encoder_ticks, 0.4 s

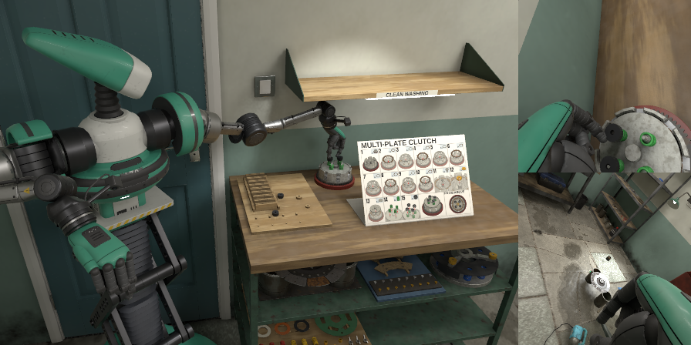R joints 112 71 -98 124 69 -63 48, 485 -203 278, 13 2 -99, 97 21 14, 5, tips 15 32 125, 16 61 126, 7 43 74, -10 40 66, -21 39 59. L joints -4 67 65 39 23 -76 16, 121 878 114, -2 -21 -98, -1 -98 21, 25, tips 15 -19 124, 14 -75 125, 6 -43 74, -10 -40 66, -21 -39 59. Torso joints 315. Base. Camera 1076 -390 801, -67 59 -44, 66 75 0
3325,2856,937,3465,2833,1336,2591,5,15,32,125,16,61,126,7,43,74,-10,40,66,-21,39,59,2004,2805,2789,2487,2305,1179,2234,25,15,-19,124,14,-75,125,6,-43,74,-10,-40,66,-21,-39,59,315,0,0,2048

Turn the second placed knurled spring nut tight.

3325,2857,937,3463,2833,1337,2589,5,15,33,125,16,61,126,6,43,74,-10,40,66,-21,39,59,2117,2870,2650,2361,2338,1234,2231,26,15,-19,124,15,-75,126,7,-43,74,-10,-40,65,-21,-39,58,315,0,0,2048
